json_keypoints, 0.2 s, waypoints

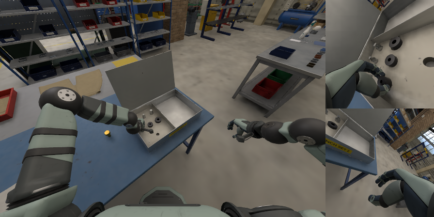R 401 -349 199, 1 0 -100, 100 -1 1, 31, tips 12 17 105, 20 61 105, 6 61 105, -8 34 55. L 510 135 51, 0 1 -100, -100 -5 0, 22, tips 12 -21 104, 20 -55 105, 5 -58 105, -8 -36 47. Base. Head 0 49. Camera 133 -2 684, 66 0 -75, 0 -100 0
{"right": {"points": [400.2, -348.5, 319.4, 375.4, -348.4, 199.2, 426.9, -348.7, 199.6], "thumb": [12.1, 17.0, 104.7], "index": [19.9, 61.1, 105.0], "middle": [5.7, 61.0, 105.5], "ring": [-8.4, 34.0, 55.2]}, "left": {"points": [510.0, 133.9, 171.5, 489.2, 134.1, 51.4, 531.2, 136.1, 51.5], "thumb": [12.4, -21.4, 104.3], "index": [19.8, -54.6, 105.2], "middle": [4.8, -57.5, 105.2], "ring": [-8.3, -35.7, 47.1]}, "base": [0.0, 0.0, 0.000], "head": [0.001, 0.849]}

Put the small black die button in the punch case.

{"right": {"points": [400.1, -348.3, 319.4, 375.3, -348.4, 199.2, 426.6, -348.7, 199.6], "thumb": [12.3, 17.0, 104.7], "ring": [-8.4, 34.0, 55.3]}, "left": {"points": [509.0, 133.1, 165.9, 495.6, 133.6, 45.8, 523.0, 134.9, 45.9], "thumb": [13.9, -36.5, 100.5], "index": [18.9, -47.9, 103.2], "middle": [4.7, -49.1, 102.3], "ring": [-8.3, -35.0, 47.2]}}
